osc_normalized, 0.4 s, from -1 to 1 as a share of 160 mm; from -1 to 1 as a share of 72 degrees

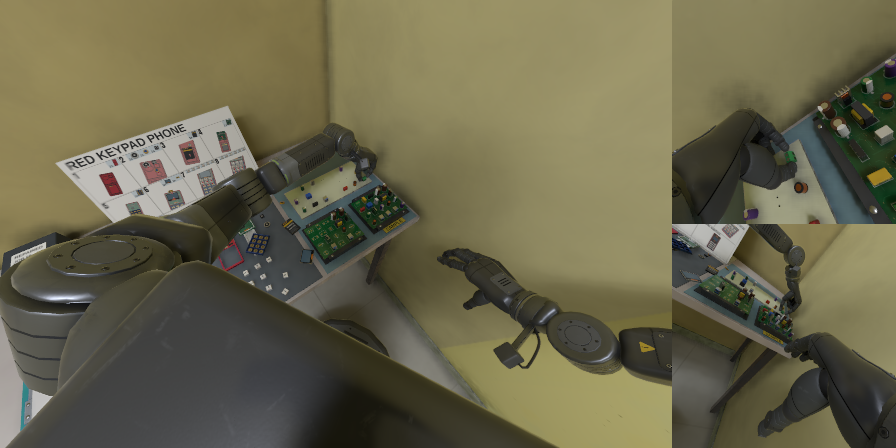R 330 -148 905, 19 23 -95, 63 72 30, 96, tips 15 -12 123, 21 106 124, 4 106 125, -13 107 122, -28 104 102. L 624 193 827, 0 0 -100, -87 50 0, 7, tips 15 -31 125, 15 -64 125, 7 -44 74, -10 -40 66, -22 -39 59. Base. Head 26 57. Camera 60 30 1424, 48 24 -85, 44 -90 -1

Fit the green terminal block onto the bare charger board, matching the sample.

[0.000, 0.000, 0.000, 0.000, 0.000, 0.000, -1.00, 0.000, 0.000, 0.000, 0.000, 0.000, 0.000, 0.000, 0.000, 0.000, 0.000, 0.000, 0.000, 0.000, 0.000, 0.000, 0.002, 0.000, -0.013, 0.000, 0.000, 0.000, 0.95, 0.001, 0.004, -0.006, 0.007, 0.044, 0.001, 0.000, 0.000, 0.000, 0.000, 0.000, 0.000, 0.000, 0.000, 0.000, 0.000, 0.000, 0.000, 0.000, 0.000]
